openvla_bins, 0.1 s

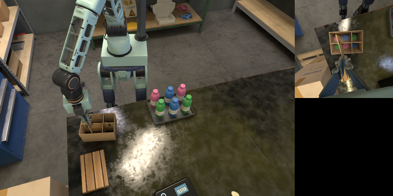R -280 107 831, -1 61 79, 96 -22 18, 2. Base. Camera 1747, 2 -60 -80

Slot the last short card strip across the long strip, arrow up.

126 126 134 128 128 129 0 128 128 128
